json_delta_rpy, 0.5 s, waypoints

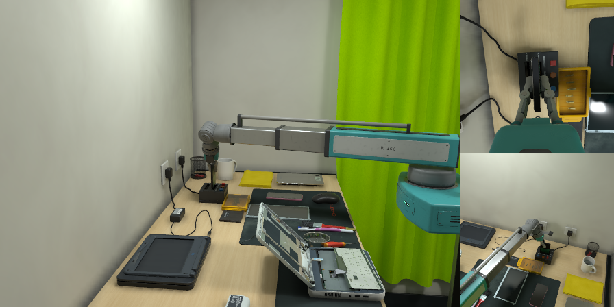R 819 -307 133, 0 -47 -88, -100 -1 0, 9. Camera 519 1437 602, 13 -97 -22, -99 -13 0

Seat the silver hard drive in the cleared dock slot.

{"arm": {"position": {"x": -2.7, "y": 0.2, "z": -1.0}, "rotation": {"roll": 0.2, "pitch": 0.1, "yaw": 0.0}, "grip": 0.00}}
